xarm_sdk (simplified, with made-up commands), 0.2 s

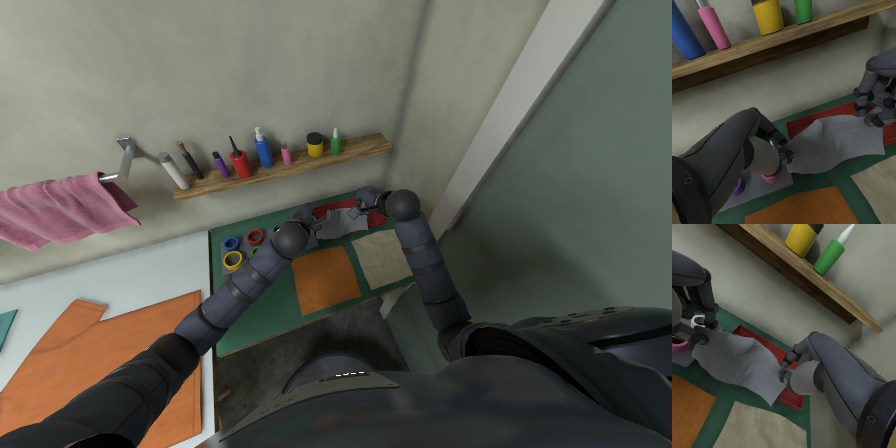R 534 -192 113, 17 10 -98, 98 5 17, 0, tips 13 48 121, 16 61 124, 6 45 62, -10 43 55, -22 42 51. L 532 -57 97, 20 -39 -90, -98 -14 -16, 0, tips 16 -40 123, 17 -54 124, 6 -45 63, -10 -44 55, -22 -42 50. Base. Camera 122 -17 652, 58 -14 -81, -23 -97 0
right.set_servo_cartesian([533.8, -191.6, 113.3, 169.9, -5.0, 93.9])
right.set_gripper_position(0)
right.move_thumb(12.8, 48.5, 121.4)
right.move_index(16.0, 61.3, 124.1)
right.move_middle(6.3, 45.5, 62.4)
right.move_ring(-9.8, 42.8, 55.5)
right.move_little(-21.8, 41.6, 50.6)
left.set_servo_cartesian([532.0, -56.9, 96.8, -170.2, -23.9, -85.9])
left.set_gripper_position(0)
left.move_thumb(15.8, -39.5, 122.9)
left.move_index(16.7, -53.8, 123.8)
left.move_middle(6.2, -45.5, 62.7)
left.move_ring(-10.3, -43.6, 55.3)
left.move_little(-22.1, -42.3, 50.4)
base.move(0.0, 0.0, 0.0)

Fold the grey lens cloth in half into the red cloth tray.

right.set_servo_cartesian([553.9, -209.6, 111.3, 167.8, -4.9, 94.1])
right.move_thumb(16.2, 56.4, 118.1)
right.move_index(17.3, 51.2, 120.9)
right.move_middle(6.3, 45.6, 62.7)
right.move_ring(-10.2, 43.4, 55.6)
right.move_little(-21.2, 41.2, 51.3)
left.set_servo_cartesian([553.1, -75.1, 94.8, -167.9, -24.0, -85.8])
left.move_thumb(16.7, -50.3, 118.5)
left.move_index(18.5, -43.1, 119.6)
left.move_middle(6.2, -45.5, 62.8)
left.move_ring(-10.5, -43.9, 55.0)
left.move_little(-21.6, -42.3, 50.4)
